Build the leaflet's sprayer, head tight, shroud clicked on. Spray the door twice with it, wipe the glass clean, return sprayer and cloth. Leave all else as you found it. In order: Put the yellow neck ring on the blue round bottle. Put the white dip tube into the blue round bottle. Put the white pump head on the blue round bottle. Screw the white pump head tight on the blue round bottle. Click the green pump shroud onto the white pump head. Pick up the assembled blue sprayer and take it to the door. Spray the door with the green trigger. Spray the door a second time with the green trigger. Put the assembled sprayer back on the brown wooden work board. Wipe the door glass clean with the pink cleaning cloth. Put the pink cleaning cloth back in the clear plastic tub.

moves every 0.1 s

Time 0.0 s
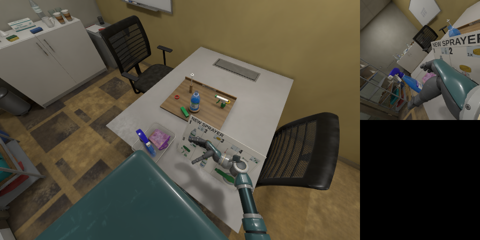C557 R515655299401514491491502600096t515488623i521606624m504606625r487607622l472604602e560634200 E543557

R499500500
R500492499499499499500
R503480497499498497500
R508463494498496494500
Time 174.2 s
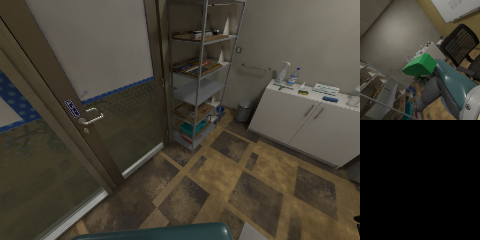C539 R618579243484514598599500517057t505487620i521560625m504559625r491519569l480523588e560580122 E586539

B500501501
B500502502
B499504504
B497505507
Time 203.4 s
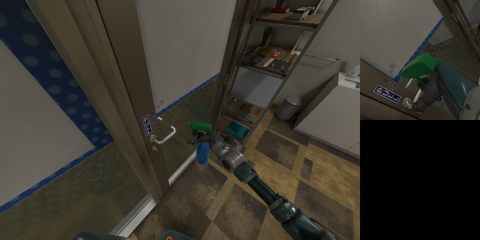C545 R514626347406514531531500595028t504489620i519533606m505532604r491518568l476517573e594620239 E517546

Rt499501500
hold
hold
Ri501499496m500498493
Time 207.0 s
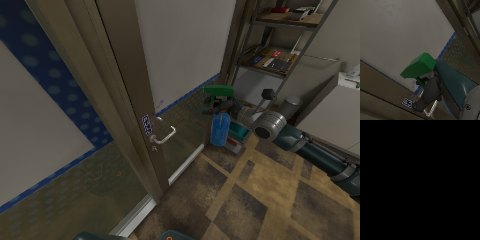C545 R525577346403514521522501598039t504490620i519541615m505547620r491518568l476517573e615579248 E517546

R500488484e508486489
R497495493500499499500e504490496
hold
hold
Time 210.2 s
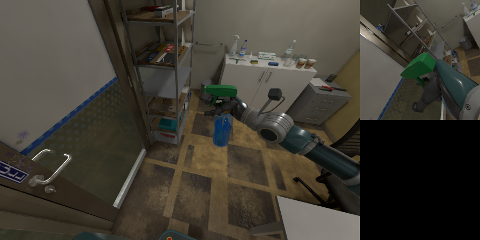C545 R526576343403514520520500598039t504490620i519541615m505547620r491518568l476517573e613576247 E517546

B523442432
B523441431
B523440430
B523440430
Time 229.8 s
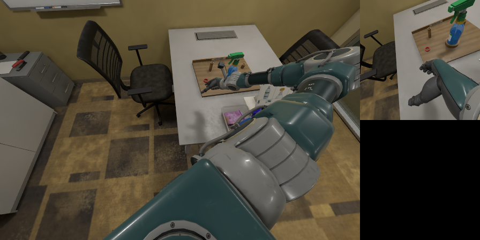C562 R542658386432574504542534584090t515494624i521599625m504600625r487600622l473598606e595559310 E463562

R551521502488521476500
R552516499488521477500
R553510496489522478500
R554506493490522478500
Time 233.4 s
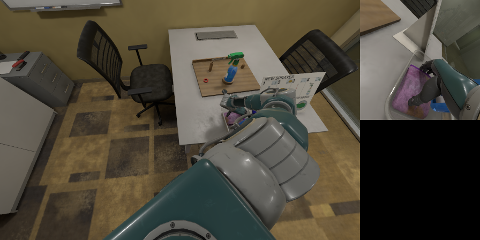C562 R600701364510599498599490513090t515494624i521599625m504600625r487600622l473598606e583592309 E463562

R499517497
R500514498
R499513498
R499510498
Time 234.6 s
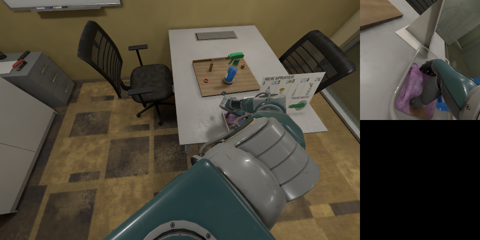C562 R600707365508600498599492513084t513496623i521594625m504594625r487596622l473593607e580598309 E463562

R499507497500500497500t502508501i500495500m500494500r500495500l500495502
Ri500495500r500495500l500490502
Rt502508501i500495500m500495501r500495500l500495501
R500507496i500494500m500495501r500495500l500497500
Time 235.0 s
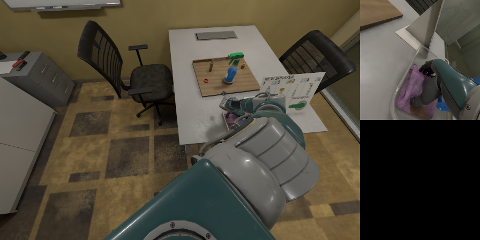C562 R600707365508600498599492513076t512497624i520589625m504589625r487590622l473584611e579598309 E463562

Rt503508501i500494500m500495500r500495500l499502499
Ri501494500m500495500r500495500l499502499
Rt502508501i501495500m500495500r500495500l499503498
Ri500495500m500495500r500495500l499504498
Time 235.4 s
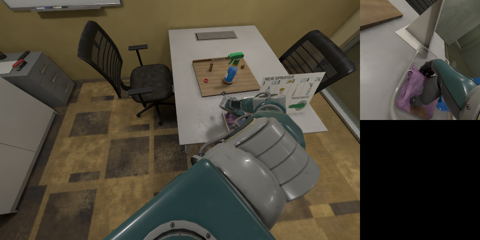C562 R600707365508600498599492513068t513499624i521582625m504582625r488585622l474582611e579598309 E463562

Ri500495500m500495500r500495500l499504498
Rt502503501i500495500m500495500r500495500l499508498
Ri500495500m500495500r500495500
Ri500495500m500496500r500495500
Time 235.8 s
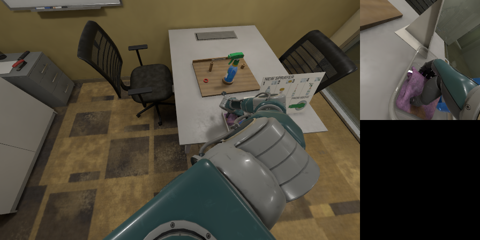C562 R600707365509600498599492513064t513498624i521577625m504577625r488579622l473589609e579598309 E463562

Rt502503500i500495500m500496500r500495500
Ri500495500m500496500r500495500
Ri500495500m500496500r500495500
Rt502502501i500495500m500496501r500495500
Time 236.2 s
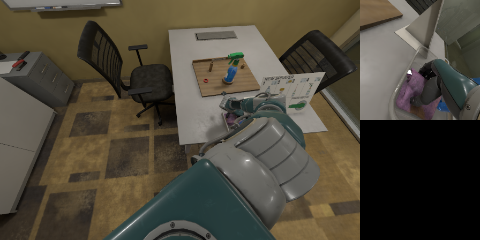C562 R600707365508600498599492513058t513499624i521572625m504573625r488574622l473590609e579598309 E463562

Ri500495500m500496501r500495500
Ri500495500m500496501r500495500
Ri500495500m500495500r500495500
Ri500495500m500495500r500495500
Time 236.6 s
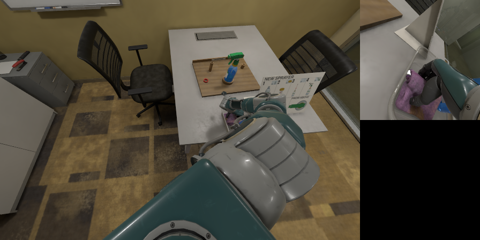C562 R600707365509600498599492513054t513497624i521567625m504567625r488569622l473590609e579598309 E463562

Ri500495500m500495500r500495500
Ri500495500m500495500r500495500
Ri500494500m500495500r500494500
Ri500494500m500495500r500494500
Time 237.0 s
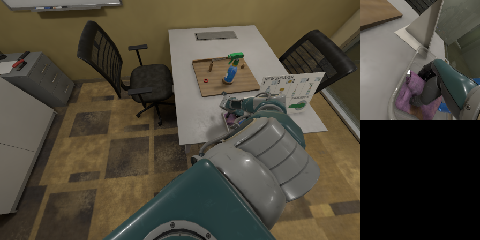C562 R600707365509600498599492513049t513497624i521561626m504561625r488563622l472590609e579598309 E463562

Ri500494500m500495500r500494500
Ri500493500m500495500r500494500
Ri500493500m500494500r500494499
Rt502503501i500492499m500494500r500493499
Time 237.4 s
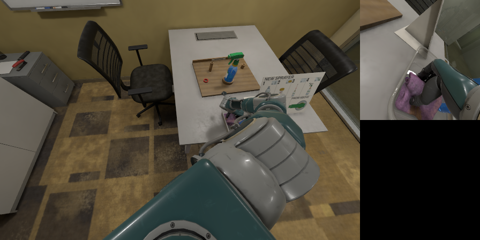C562 R600707365509600498599492513043t513497624i521554627m504555626r488556622l472590609e579598309 E463562

Rt502502501i500492498m500494500r500494499
Rm500494499r500494500
Rm500494499r500494500
Rt502517502i499492497m501497498
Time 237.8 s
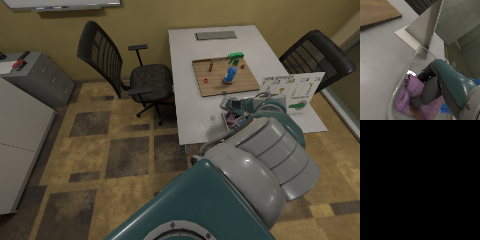C562 R601707365509600498599491513039t513495624i521549625m503550626r487550622l472590609e579598309 E463562

Rt503532500i498486494m501494496r500496499l500499500
Rt504543497i497481490m501492494
Rt504541497l500499500
R500508497t505539495i498485492m501490496l500498501
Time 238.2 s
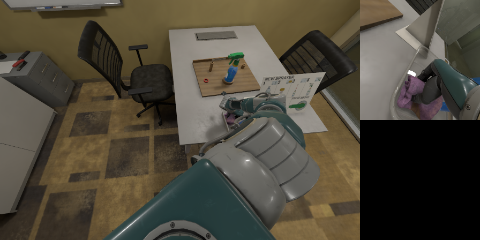C562 R600707365508600498599492513025t512505624i521543623m504547623r487548622l472589609e580598309 E463562

Rt505539493
Rt505539493
Rt506541492l501500500
Rt506541492l501501500
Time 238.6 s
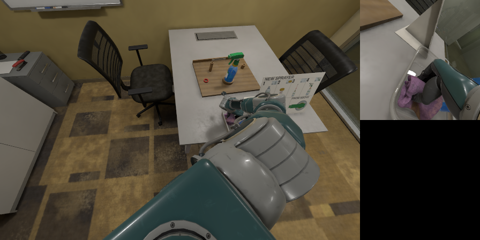C562 R600707365509600498599492513023t512507624i521543623m503546624r487548622l472588610e579598309 E463562

Rt506542491
hold
hold
Rt506542491
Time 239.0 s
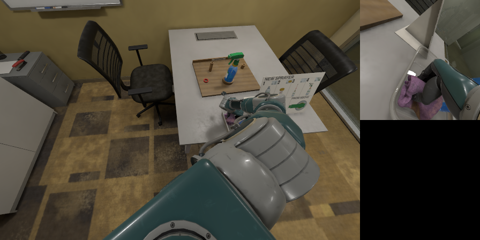C562 R600707365509600498599491513022t512508624i521544623m503546624r487548622l472588610e579598309 E463562

hold
hold
hold
hold
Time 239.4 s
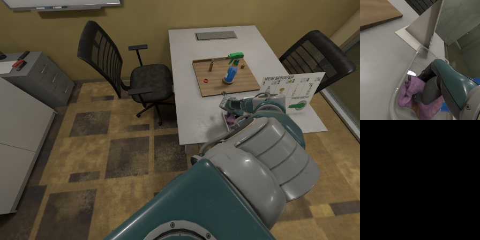C562 R600707365509600498599491513022t512508624i521544623m503546624r487548622l472588610e579598309 E463562

hold
hold
R499502496
R499496496
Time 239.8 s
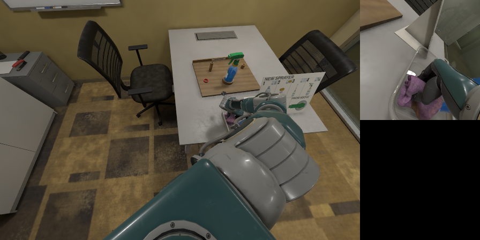C562 R600706365509600498599491513022t512508624i521544624m503546624r487548622l472588610e580598309 E463562

R499485498
R499473500
R500461504
R499455506
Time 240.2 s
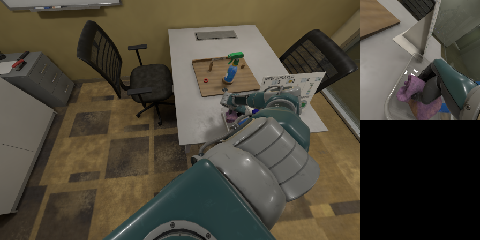C562 R599695365511599498599489513021t512509624i521545624m502547625r487548622l472587610e585590309 E463562

R498451509
R497450511
R494448515
R491446518
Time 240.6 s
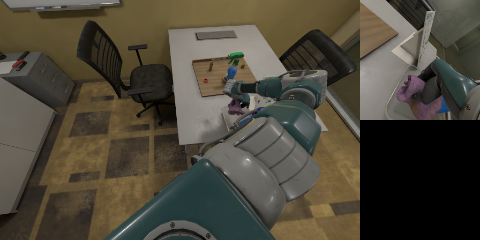C562 R597675371511599498599489513021t512509624i521545624m502547625r487548622l472587610e591575311 E463562

R485448521500499502500
R479453523500497504500
R467465526501493507500
R456477529503489511500t505541490
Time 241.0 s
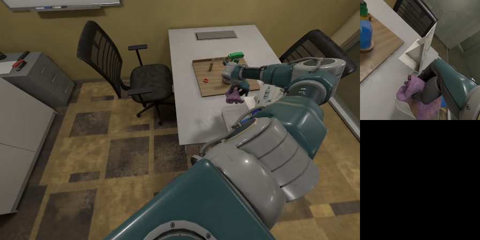C562 R587658381505600500598495520021t513509624i521545624m502547625r487548622l472587610e592567312 E463562

R447485529504485513500
R444485529505484514500
R443483528506483514500
R443480527506482514500
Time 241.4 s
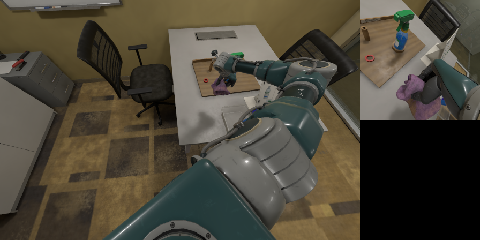C562 R567653392488599505592509538021t514510624i521545624m502547625r487548622l472587610e589570314 E463562

R444477525507481513500e492504507
R444475523507481512500t503540490e491503508
R444472520508481511500
R444470518509481511500
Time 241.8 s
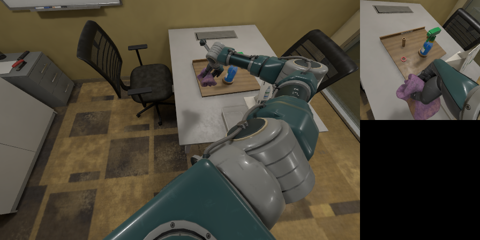C562 R541642403469595509574518565021t516510624i521545624m502547625r487548622l472587610e586571317 E463562

R446466517510480510500t502540490
R446465515510480510500
R447462513511480509500
R447461510512480508500
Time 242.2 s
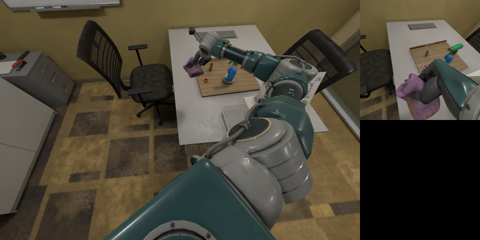C562 R521630409457590511554516582020t517510624i521546624m502547625r487547622l472587610e583573319 E463562

R448458507514479507500
R448458504515479507500
R450457501516479507500
R450456498517479506500t500539490
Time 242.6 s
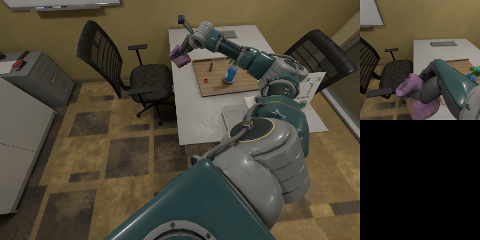C562 R498611411444582514524499597020t519511624i521546624m502547625r487547622l472587610e579575321 E463562

R451455495518479505500
R451454492520479505500
R452456487521478504500
R454458483523479504500e492500505
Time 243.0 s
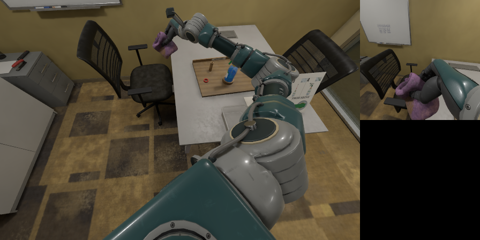C562 R480595409436575517499477597020t521512624i521546624m502547625r487547622l472587610e574577324 E463562

R456462479525480504500
R460467476526481504500
R463474472526482503500
R466481469527483503500
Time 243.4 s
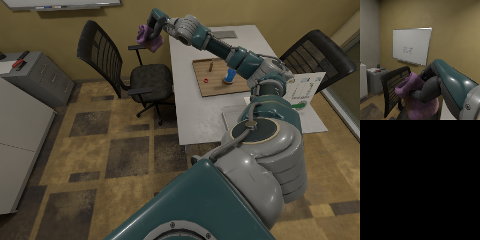C562 R463581401428565524477444580019t523512624i521547625m502547625r487547622l472587610e572578325 E463562

R470491465529485503500
R475501461530488503500
R484514457530492503500
R493525456530496504500
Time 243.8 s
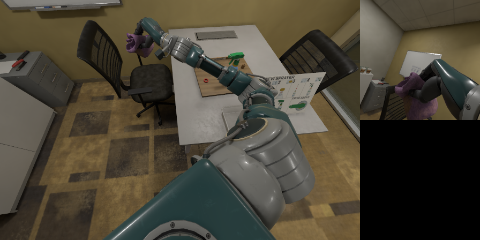C562 R453581385420548537468415542018t525514624i521548625m502547625r487547621l472587610e569593319 E463562

R503534459526500503500
R509536465521503502500
R510527476514504501500
R507517487
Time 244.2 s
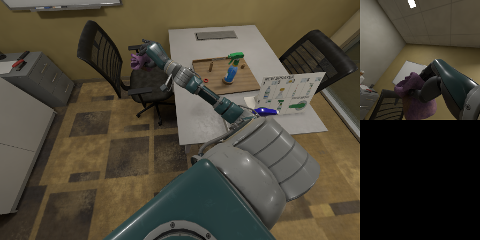C562 R456593374421535550471406520018t525514624i521548625m502547625r487547621l472587610e566615300 E463562

R502507495503501500500t494536491
hold
hold
Rm503490495
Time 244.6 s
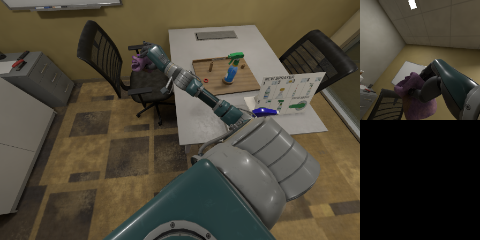C562 R456594374421535551471406519018t525515624i521549625m502547625r487547621l472587610e566617298 E463562

hold
hold
hold
hold
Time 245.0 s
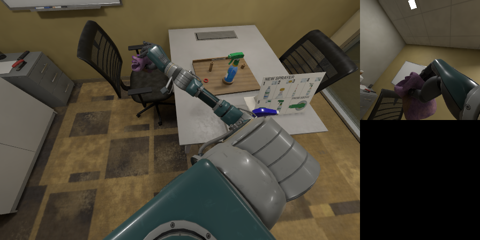C562 R456594373421535551471406519018t526515624i521549625m502547626r487547621l472587610e566617298 E463562

hold
B499500501
B496501505
R500499497 B492503511
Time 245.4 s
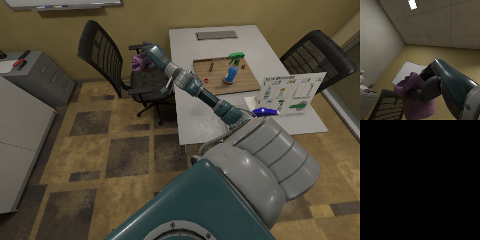C562 R456594373421535551471406519018t526515624i521549625m502547626r487547621l472587610e566617297 E463562

B487505518
B482506524
B478507530
B473508535
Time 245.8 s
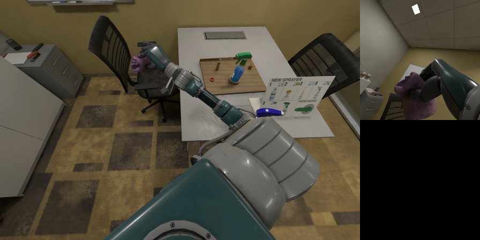C562 R456594373421534551471406519018t526515624i521548625m502546626r487547621l472587610e566617297 E463562

B469510541
B465511546
B462512552
B458513557
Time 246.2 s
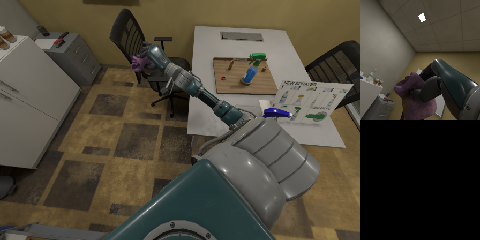C562 R456594373421534551471406519017t526515624i521548625m502546625r487547621l472587610e567617298 E463562

B454513562
B450514566
B447515570
B444516574
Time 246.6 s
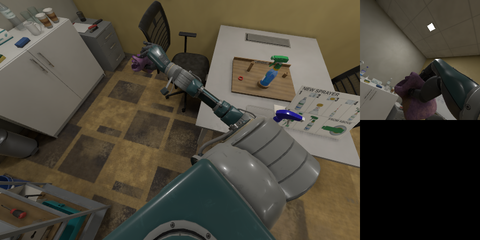C562 R457594373421534551471406519017t526515624i521548625m503546625r487547621l472587610e566617297 E463562

B441516578
B439517581
Rt493536490 B437517584
B435518586
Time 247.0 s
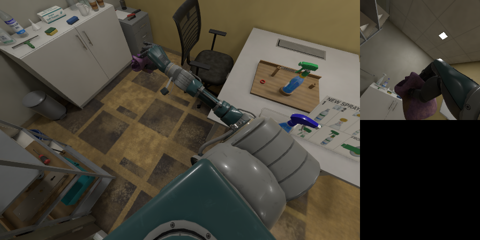C562 R457594373421534551471406519017t526514624i521548625m503546625r487547621l472587610e566618297 E463562

B433518589
B432518590
R500499498500499499500 B431518592
B430518592
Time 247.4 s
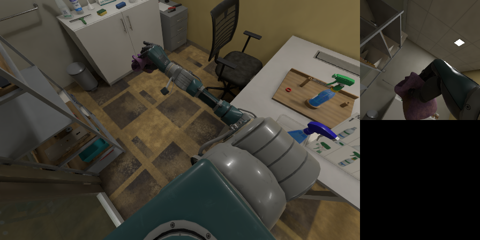C562 R457594373421534551471406519017t526514624i521548625m503545625r487547621l472587610e566617297 E463562

B430519593
B430518593
B430518593
B430518592
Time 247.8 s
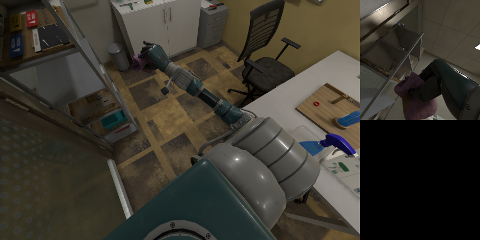C562 R457594373421534551471406519017t526514624i521548625m503545625r487547621l472587610e567617298 E463562

B432519590
B433518588
B435517587
B436517585
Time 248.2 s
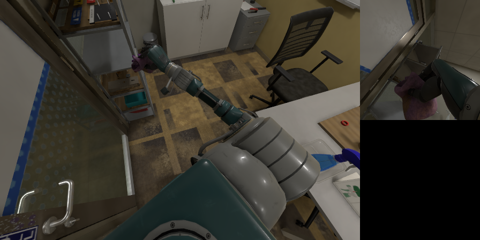C562 R457594374421534551471406519017t527514624i521548625m503545625r487547621l472587610e568617299 E463562

B439517582
B441517578
B444516575
B447515571
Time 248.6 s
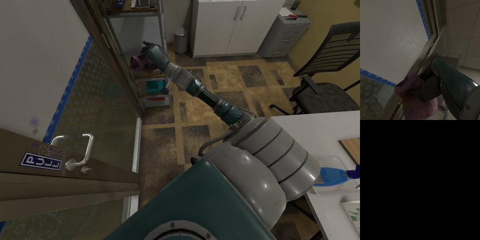C562 R457594374421534551471406519017t527514624i521548625m503545625r487547621l472587610e566617298 E463562

B450514567
B453514562
B457513558
B461512553
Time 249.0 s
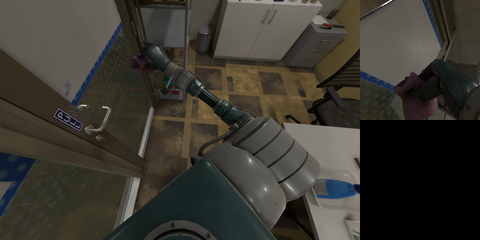C562 R456594374421534551471406519017t527514624i521548625m503545625r487547621l472587610e567617299 E463562

B465511548
B468510542
B473509536
B477507530
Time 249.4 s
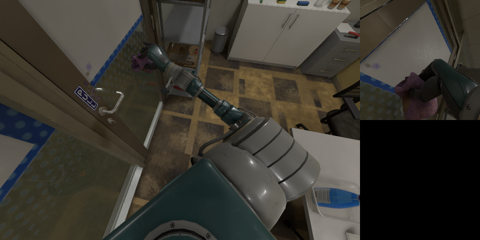C562 R456594374421534551471406519017t527514624i521548625m503545625r487547621l472587610e566617298 E463562

B482506524
B486505518
B491503512
B496502506
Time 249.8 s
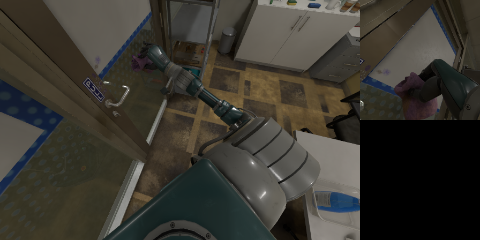C562 R456594374421534551471406519017t527514624i521548625m503545625r487547621l472587610e566617299 E463562

hold
hold
hold
hold
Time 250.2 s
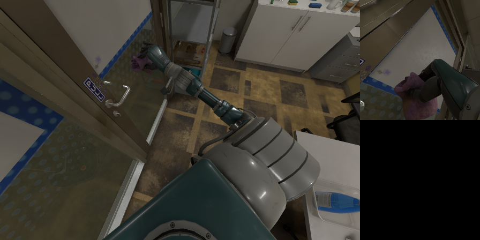C562 R456594373421534551471406519017t527514624i521548625m503545625r487547621l472587610e566617298 E463562

hold
hold
hold
R491501492501497501500
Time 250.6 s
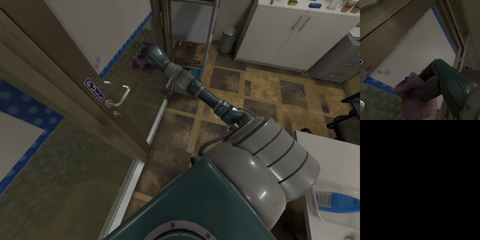C562 R456594373421534551471406519017t527514624i521548625m503545625r487547621l472587610e566617298 E463562

R481504484502495503500
R468507473503492505500
R459510466503490506500
R454511463503488507500
